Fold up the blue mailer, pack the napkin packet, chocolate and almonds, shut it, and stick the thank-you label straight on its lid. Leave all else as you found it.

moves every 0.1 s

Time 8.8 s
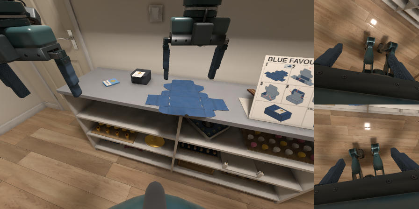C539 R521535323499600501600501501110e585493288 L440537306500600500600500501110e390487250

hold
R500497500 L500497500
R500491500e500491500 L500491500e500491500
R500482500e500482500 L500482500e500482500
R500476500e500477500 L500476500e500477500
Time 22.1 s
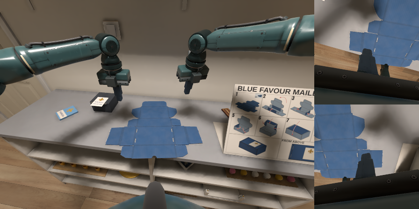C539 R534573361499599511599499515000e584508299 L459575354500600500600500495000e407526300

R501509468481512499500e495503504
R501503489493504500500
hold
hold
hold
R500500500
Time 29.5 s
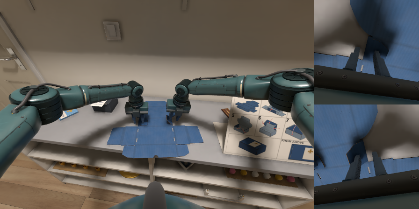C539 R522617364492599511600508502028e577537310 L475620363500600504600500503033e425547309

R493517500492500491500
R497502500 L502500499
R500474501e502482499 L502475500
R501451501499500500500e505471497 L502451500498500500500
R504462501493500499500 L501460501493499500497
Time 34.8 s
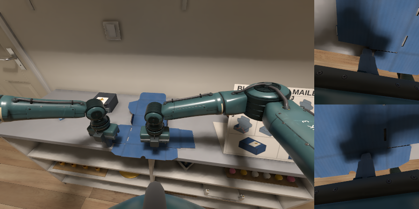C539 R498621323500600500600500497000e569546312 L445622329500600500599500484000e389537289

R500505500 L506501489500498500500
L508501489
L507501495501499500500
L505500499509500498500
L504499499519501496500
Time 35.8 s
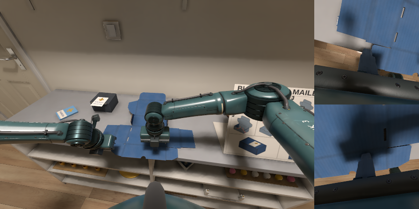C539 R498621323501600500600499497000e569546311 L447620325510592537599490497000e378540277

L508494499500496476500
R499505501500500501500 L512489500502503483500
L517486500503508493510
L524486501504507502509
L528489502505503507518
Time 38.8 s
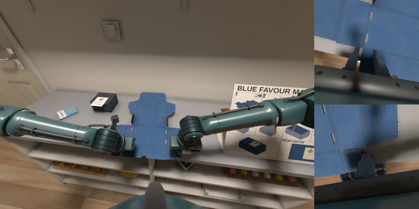C539 R526621319501597525600499497000e595544302 L465619328504586550600500492034e394542294

R497496500516509509500
R496496499507515517500
R496495500503512522500
R494494500503504522500
R489490502504496515500
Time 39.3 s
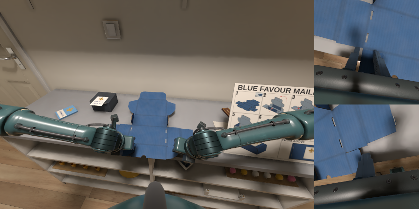C539 R525619318485590541596524482000e606548294 L465618328504586550600500492034e394542294

R484486503504492505510e501494500
R478485504504494496509e479490518
R474489505504498491518e461492529
R474497506503501486500e447493534 L501505498
R477503507503501483516
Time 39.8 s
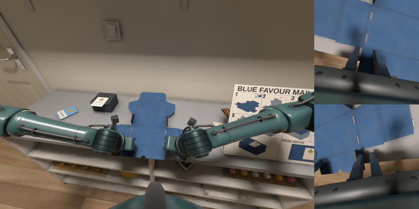C539 R516614320483587546597523491016e594546303 L465619328503586551600500493034e394543294

R481513506503501483500
R487520505503500485507
R494516503502500491500
R498501502 L501500498
R500476502 L501477499
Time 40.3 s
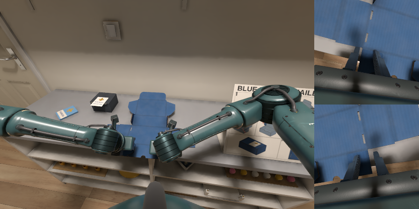C539 R509619322505587550600500491033e575547310 L465619328503586551600500493034e394542294

R500454501501500500500 L500454502498503500540
R502462495507500499500 L500459510495516504540
R504488490512500499495e491490502 L501481519490532508540e499467494
R504513493510500499500 L502494525488538509500e507468500
R504527498505500500492 L502494525488538508500e511478504
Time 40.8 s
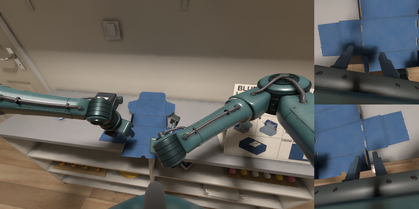C539 R510608320506580560600500491029e574541310 L465604334512592536590506456067e393527291

R503528502502500500500 L502494524488538508500
R501518505 L502494524488538509500
R500508505500500500476 L502495524488540509500
L502495525487542510500
L502495525487543510500
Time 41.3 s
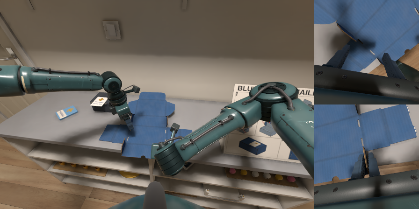C539 R511616321506579561600500491011e573546311 L466601346513599508545502411080e404527299

L503494526487543510500
L502495521490535508500e542507518
L501497511495518504500e523501508
L499499504499505501500
hold
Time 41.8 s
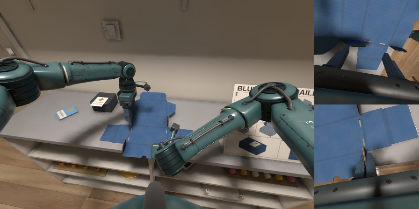C539 R511616321506579561600500491002e573546310 L468599355499599487491487401080e420530307

hold
R500500501495500500500 L498507500
R500499502489500501500 L497513499
R500498503484500502500 L498517499500501500500
R501498504481500502500 L498516498
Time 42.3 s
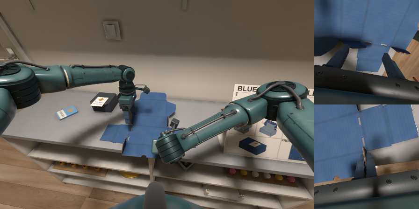C539 R511616322505587550600500491002e577544310 L467604355499599488491487401080e419533307

R501499506475500502500 L498508493
R502499508468501502500 L498501486
R501500510463501503500 L498501483
R501501511462501503500 L498502482e491494496
R501503511463502503500 L498504481499500501500
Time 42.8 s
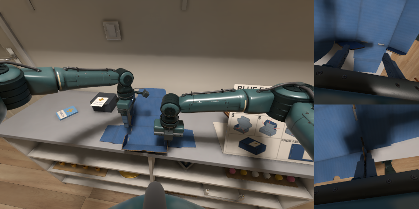C539 R511614325500600501600500492002e581545308 L466604351499599490491490401080e414531305

R500504510466502503500 L498506481500500500500
R500505507473501502500 L497508482501500500500
R500505505480500501500 L497509484502500500500
R499504503489500501500 L497510488503500500500
R499504501496501500500 L498511492503500500500
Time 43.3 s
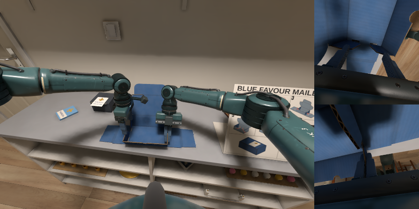C539 R511615329495587450600501491002e571554310 L466605342499600497490497401080e408529302

L498509495501500500500
hold
hold
R500501501500500500500
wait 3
R500500501500500500500
hold
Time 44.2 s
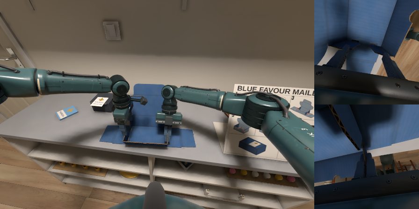C539 R511615329495587451600501491002e571554310 L465605342500600499491499400080e407529301

hold
hold
R500500500500500500500
hold
L499508498
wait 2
R500501501499500500514
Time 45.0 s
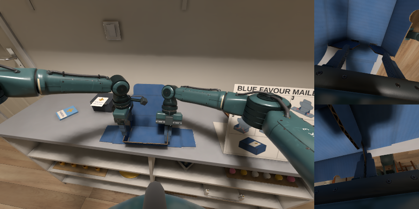C539 R512615329495587452600501491002e572553310 L465605342500600499491499400080e407529301

hold
hold
hold
R500495503499500499500
R500484511
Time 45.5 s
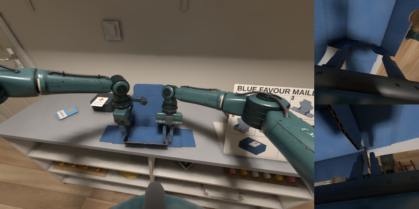C539 R512614330495587451600501491016e571553310 L465605342500600499491499400080e407529301

R501475515506500499500 L499510499498500500460
R503473512521500498500 L498513499495499500460
R511477508529500497500 L498516499493498501460
R524487507526500498500e541476488 L498518500492498502463
R537498507519501499500e544486484 L498519500493498501500
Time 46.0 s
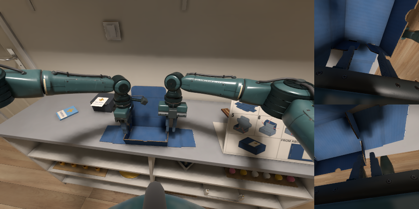C538 R517603335498598482600500491016e582542309 L466607342499600491492491401052e409531303

R548507506513500499500e545495480 L497518500495499501500
R553514505508500499484e544502477
R554517504506499499500e541505475
R550523503505497499500e535507475
R543532502502495499500e525511480
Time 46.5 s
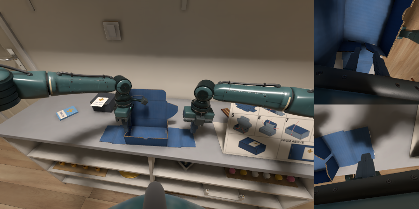C538 R543609337500600500600500492000e604542296 L465608342499599488493488401032e410532304

R531537501500494500500e516513486
R516533501
R504523500
R499511501
R499504501
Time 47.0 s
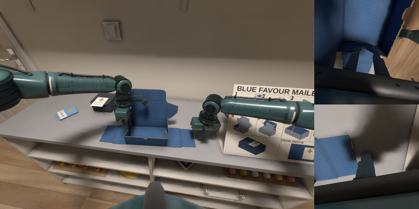C538 R552622337500600500600500498000e608548293 L465608342499599488493488401032e410532304

hold
hold
R493502504500499500500
R488501506500498500500
R487501506
R491501504501499500500
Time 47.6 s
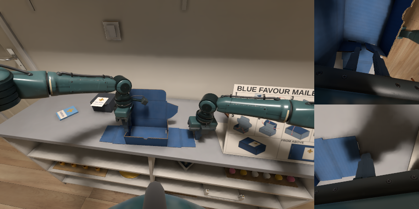C538 R549622338500600500600500500000e606548295 L465608342499599488493488401032e410532304

R495500502510500500500
R497499501520500500500
R497498501525500501500
R497496501524501502500
R496496500516509509500
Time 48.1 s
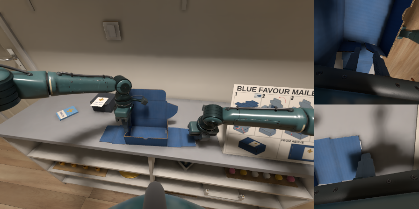C538 R548621339501595533600500499000e611548289 L465608342499599488493488401032e410532304

R495497499507515517500e516505482
R494496499503512523500e519501477
R493494500502504524500e520503473
R491489501502499521500e517501476
R489486502502498517500
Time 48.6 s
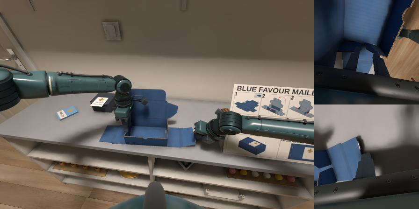C538 R546618338474587542593534485000e621550278 L465607342499599488492488401032e410532304

R487481504502497514500
R485478506502495513513
R482476508501495511500
R479477509501496508524
R472481510501497505500
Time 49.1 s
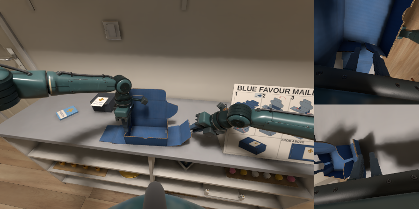C538 R539607341454579542585553493020e623548275 L465607342499599488493488401032e410532304

R465487510500499502519
R458498510499500499500e475501534
R452508510500500498516e468504538
R451511511501501497500e463506538
R456511510503502493500
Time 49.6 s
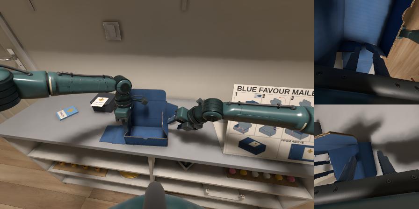C538 R517606346455579542585552494050e609549292 L465608342499599488493488401032e410532304

R471511507508504483500
R486514504513506472493
R498516503517506468500
R503518503517505470487e454503521
R505520502511503478500e465502514
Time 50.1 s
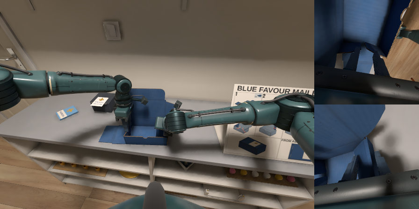C538 R510612348494578563599513494035e585551307 L465608342499599488493488401032e410532304

R505519502504501486493e479504507
R508513502500500493500e496504501
R509505501499500497480e503499499
R510503501e506500498
R509502502e504498499
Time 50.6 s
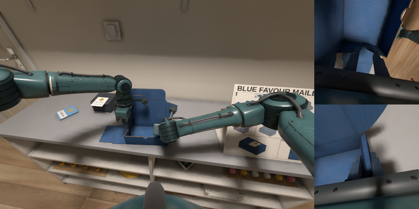C538 R511616348503575566600502494021e581552308 L466607342499599488493488401032e410532304

R506503502
R503502502499501499497
hold
hold
hold
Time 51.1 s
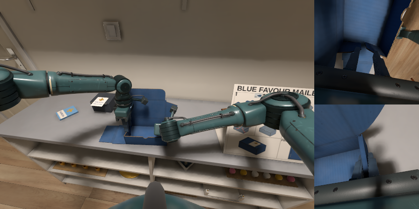C538 R512616347504575566600500494009e581551308 L465607342499599488493488401032e410532304

R502505502
R502509502
R501513502
R501516502
R501517501
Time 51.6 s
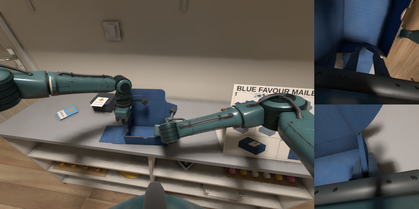C538 R512617348504575566600500494010e580552309 L465608342499599488493488401032e410532304

R500517501
R500516501
hold
hold
hold
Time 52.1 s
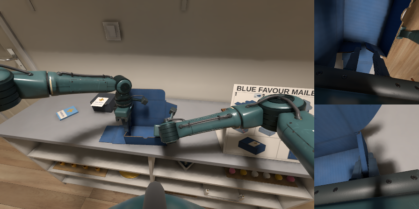C538 R512618348504575566600500494010e580553309 L465608342499599488493488401032e410532304

R500511501 L490495497502494501500
R500508501 L479480495504486501500
R500507501 L464482495508473501500e464482476
L454497496510462501500e460487471
L454512501507454501500
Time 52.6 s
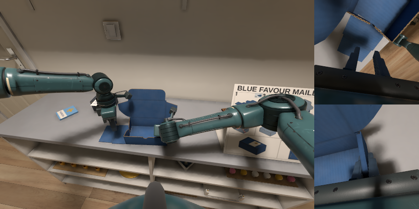C539 R512618347504576565600500494009e580553308 L449603339500600499537499407033e397526295

L460517507503451501467
L463520511500450501500
L464521511500450500500e491508494
L465522510500452500500e493507495
L469524509500456500500e494509496
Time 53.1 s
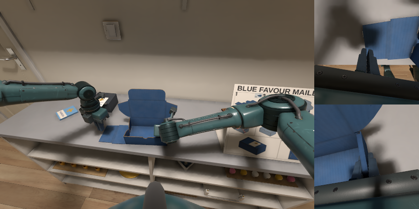C539 R512618347504576565600500494009e580553308 L430613345500600500596500472000e389530289

L481527506500473500500
L492527503
L499519501
L500508500500500500500
hold
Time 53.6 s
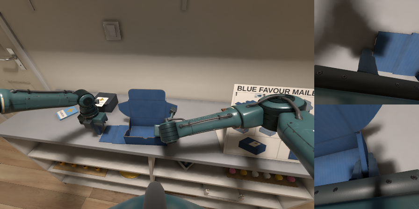C539 R512618347504576565600500493009e580553308 L426622346500600500599500488000e389535290

hold
L502502501500500500500
L505501502500499500500
L507500502500499500500
L507500501501500500500
L505500500510500499500e489503490
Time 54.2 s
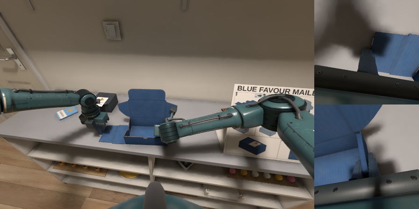C539 R512618347504576565600500493009e580553308 L428622346500600501599500489000e390535290

L504499500520500498500e477504477
L504497500525501496500e474502471
L505496500524500494500
L507496499515492488500
L508497498505486482500
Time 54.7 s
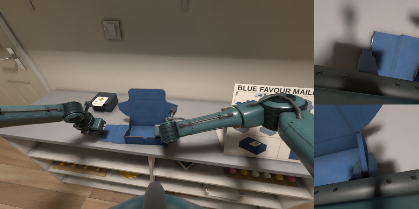C539 R512618347504576565600500494009e581552308 L428620346506593537600496495000e378536277

L508497498500489477500
L509494499500496476500
L511490500501501479500
L514486500501503482500
L516482502500504485500
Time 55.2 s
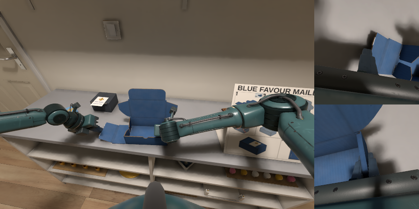C539 R512618347504576565600500494009e581553308 L430616346532586539593464504000e372540267

L518479503500505487513
L520478505500505489500
L522478506500505491526e503497506
L528482507e508493515
L535487507500501499523e510491519
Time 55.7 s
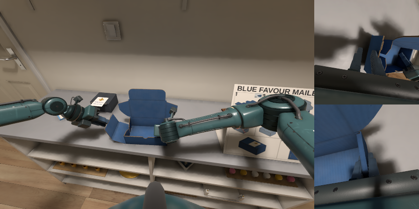C539 R512618347505576565600500493009e580553308 L441604348552578535584446497025e373540269

R500507501 L542498506e516494527
L548507505501500501516e522492533
L549511505502499503500e527491536
L545508506504498506500
L528508504508497512500
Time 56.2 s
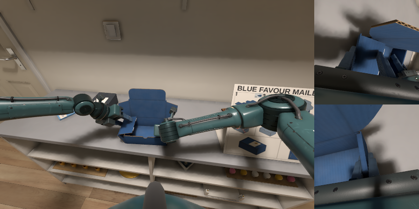C539 R512618347505576565600500493009e580553308 L465606350547580538587450497051e385535285

L511510502511496519500
L501511502514495523493
L498515503518495525500
L498517503519496524490
L497520503512498518491
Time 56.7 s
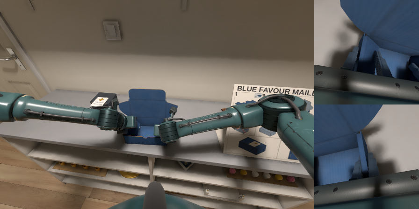C539 R512618348505576565600500493009e580553308 L467611351515579560599485495040e397537297

L496518502504499511492
L493512502500500505500e504501503
L492506501499500502479
L493501502
L494500502
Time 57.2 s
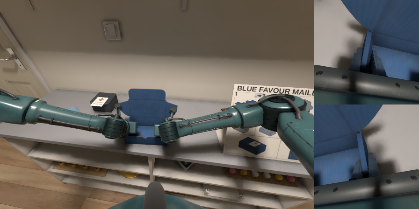C539 R512618348505576565600500493009e580553308 L465616351504575566600499495019e400538298

L497501501
L501500501499500501496
hold
hold
L501504501
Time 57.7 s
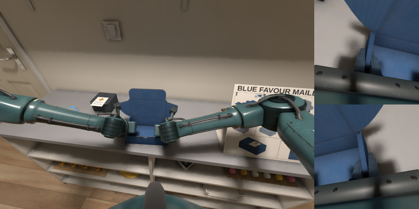C539 R512618348505576565600500493009e580553308 L464615351503575566600500495009e399537298

L501508501
L501511501
L501514501
L500517501
L500518500
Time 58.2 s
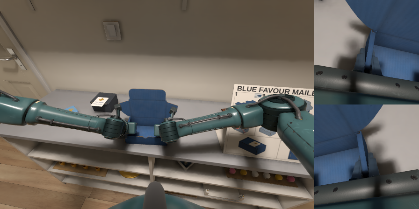C538 R512618348505576565600500493009e580553309 L464617352503575566600500495010e399539299

L500516500
hold
hold
hold
hold
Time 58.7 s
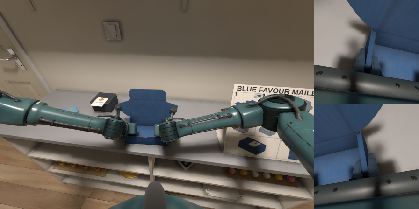C538 R512618348505576565600500493009e580553309 L464618352503575566600500495010e400539299

R499503501501500500517 L500507500499499500517
R499498500499500500500 L500498500498499500500e503495501
R500483496491500501500e506484500 L499483496490498501500e501477499
R500466491482500501500e508472500 L499465491481498501500e501464496
R499456488477500502500e507469499 L499456488477499501500e500459493
